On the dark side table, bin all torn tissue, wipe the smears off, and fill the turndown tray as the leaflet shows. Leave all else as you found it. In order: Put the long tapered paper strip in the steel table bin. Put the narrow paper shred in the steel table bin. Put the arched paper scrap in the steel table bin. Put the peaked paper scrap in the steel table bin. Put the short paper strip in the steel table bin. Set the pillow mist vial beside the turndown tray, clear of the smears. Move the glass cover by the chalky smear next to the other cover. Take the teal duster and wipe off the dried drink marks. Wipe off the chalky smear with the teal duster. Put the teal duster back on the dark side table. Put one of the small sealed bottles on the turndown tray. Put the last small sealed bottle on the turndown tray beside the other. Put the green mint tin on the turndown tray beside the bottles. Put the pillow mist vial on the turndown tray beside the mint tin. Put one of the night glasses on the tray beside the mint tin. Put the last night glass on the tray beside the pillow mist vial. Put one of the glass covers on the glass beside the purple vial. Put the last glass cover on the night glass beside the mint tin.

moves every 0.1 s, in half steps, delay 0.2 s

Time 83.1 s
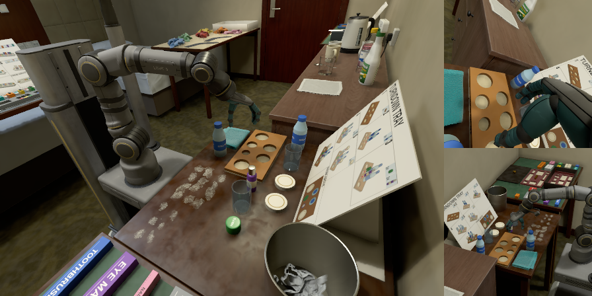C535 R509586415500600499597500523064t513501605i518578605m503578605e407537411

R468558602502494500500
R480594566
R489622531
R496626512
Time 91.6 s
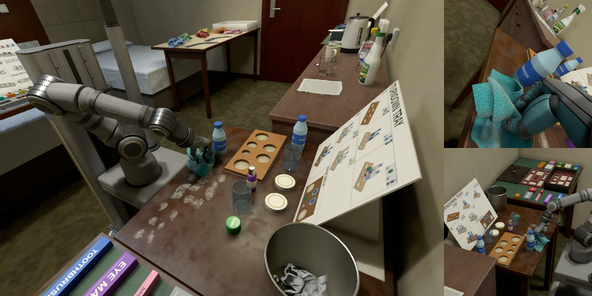C535 R477615395500600500586500551006t515520605i518538604m504538605e381549390

hold
R491504478
R475506454
R461506425
R452504409
R449504403t501528490
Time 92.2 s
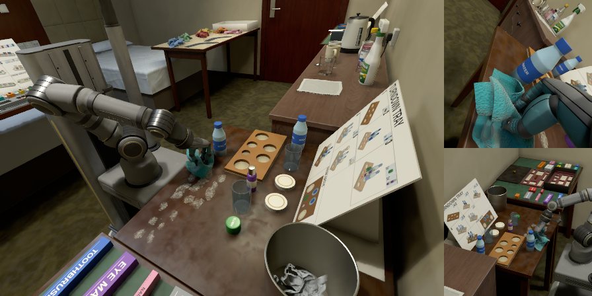C535 R474616391500600500586500551006t515520605i518538604m504538605e378550390

R445506400
R445506400
R445506398
R445506398
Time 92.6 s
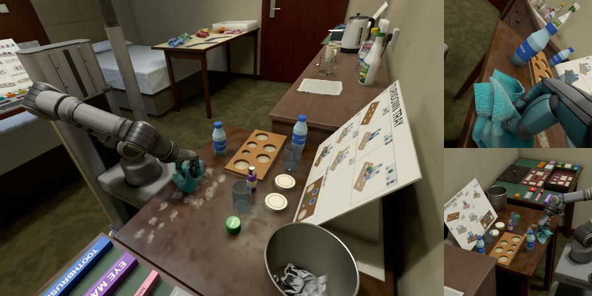C535 R464616372500600500586499551005t515520605i518538604m504538605e374554390

R445506400
R445506400
R445506398
R445506398
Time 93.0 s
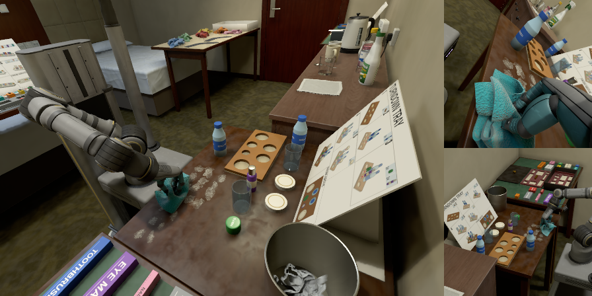C535 R454616355501600500586499551005t515520605i518538604m504538605e373556387

R445506398
R454506404
R472506409
R509506418498500502500
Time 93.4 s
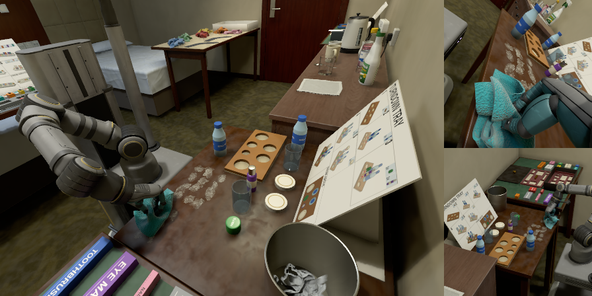C535 R446616340500600500586499551005t515520605i518538604m504538605e373559380

R549506431
R575506461
R582506495
R573506536
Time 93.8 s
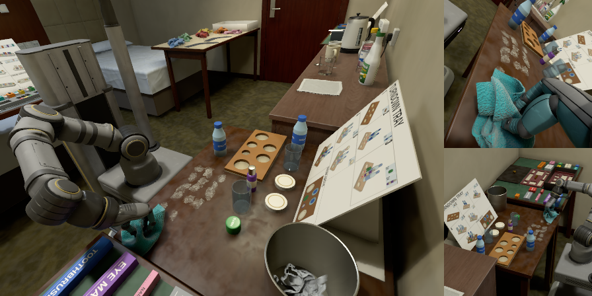C535 R448616326500600500586500551005t515520605i518538604m504537605e380563370

R566506569
R559506590
R555506598
R555506598
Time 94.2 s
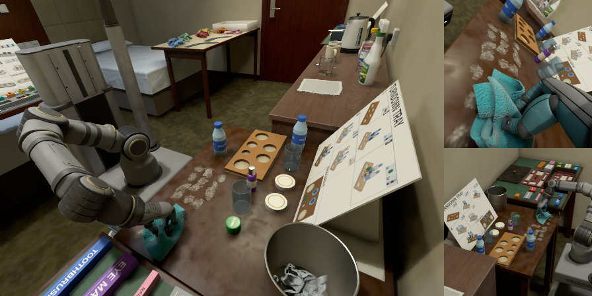C535 R462616335499600499586501551005t515520605i518538604m504537605e383559371

R555508598
R555506600
R555506600
R555506600
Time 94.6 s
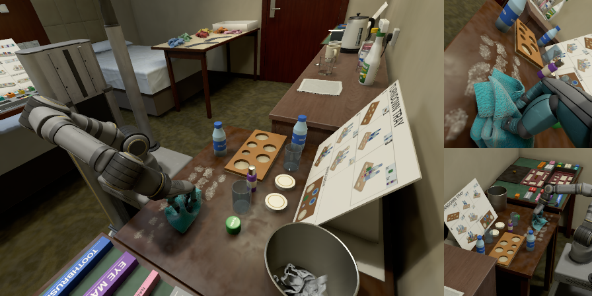C535 R471616350499600499586501551005t515520605i518538604m504537604e385554375

R555508598
R553508599
R553508599
R528506593
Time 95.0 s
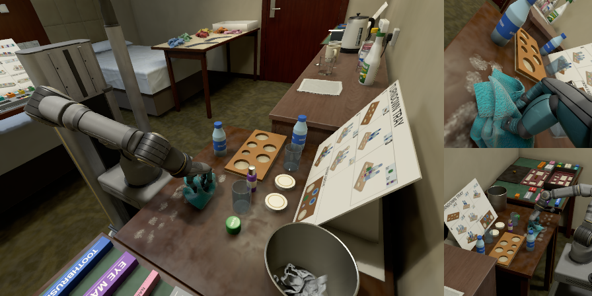C535 R481616367499600499586501551005t515520605i518538604m504537604e390550379

R493506584
R452506571
R428508561
R421506528
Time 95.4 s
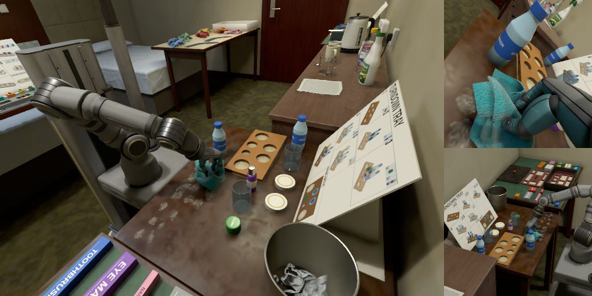C535 R484616383500600499586501551005t515520605i518538604m504537605e388548383

R426506484
R434506443
R440508418
R444508404
